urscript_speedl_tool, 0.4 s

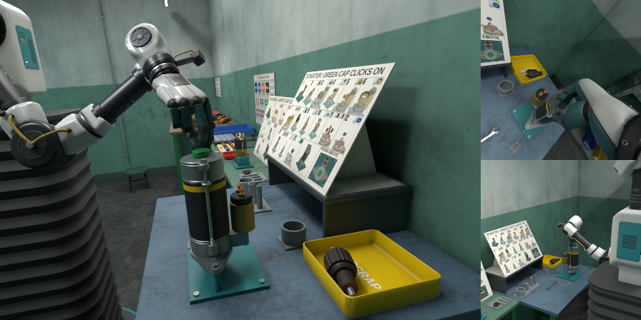R -88 107 560, 7 100 -3, 64 -6 -76, 13, tips 16 32 125, 24 61 126, 6 60 125, -10 42 57, -22 41 51. Base. Camera 361, -2 25 97, 100 7 0

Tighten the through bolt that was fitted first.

speedl(in_tool([-0.003, 0.001, 0.000, 0.00, -0.01, -1.85]), a=5)
rq_move(211)
set_thumb([-0.003, 0.005, 0.000])
set_index([-0.003, -0.002, 0.000])
set_middle([0.000, -0.003, 0.000])
set_ring([0.000, -0.003, 0.014])
set_little([0.001, -0.003, 0.013])
set_base([0.000, 0.000, 0.000])
